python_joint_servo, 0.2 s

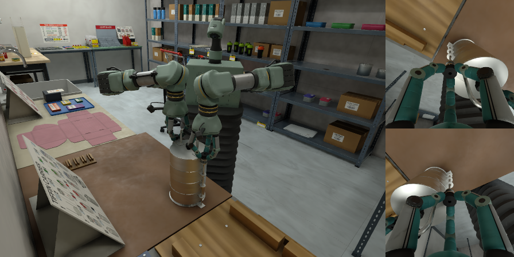R joints 96 35 -78 115 -124 127 50, 426 -136 1086, 0 0 -100, -97 23 0, 21, tips 0 -18 146, 17 8 146, -15 11 146. L joints 108 5 -102 72 -103 105 -42, 544 -15 1086, -1 0 -100, 29 -96 0, 21, tips 0 19 146, 15 -9 146, -18 -8 146. Torso joints 399. Base. Camera 1208 -12 1499, -90 -7 -43, -9 100 4
right.servo_j([1.676, 0.605, -1.362, 2.010, -2.163, 2.217, 0.877])
right.gripper.move(0.021)
right.move_thumb(0.000, -0.018, 0.146)
right.move_index(0.017, 0.008, 0.146)
right.move_middle(-0.015, 0.011, 0.146)
left.servo_j([1.884, 0.096, -1.772, 1.250, -1.800, 1.834, -0.741])
left.gripper.move(0.021)
left.move_thumb(0.000, 0.019, 0.146)
left.move_index(0.015, -0.009, 0.146)
left.move_middle(-0.018, -0.008, 0.146)
torso.move(0.399)
base.move(0.000, 0.000, 0.000)

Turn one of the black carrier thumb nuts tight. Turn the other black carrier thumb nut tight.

right.servo_j([1.636, 0.598, -1.305, 2.010, -2.223, 2.288, 1.257])
right.gripper.move(0.006)
right.move_thumb(0.000, -0.005, 0.140)
right.move_index(-0.003, 0.000, 0.136)
right.move_middle(0.001, -0.001, 0.136)
left.servo_j([1.895, 0.096, -1.791, 1.250, -1.770, 1.810, -1.155])
left.gripper.move(0.007)
left.move_thumb(0.000, 0.010, 0.142)
left.move_index(0.001, 0.000, 0.138)
left.move_middle(-0.001, -0.002, 0.138)
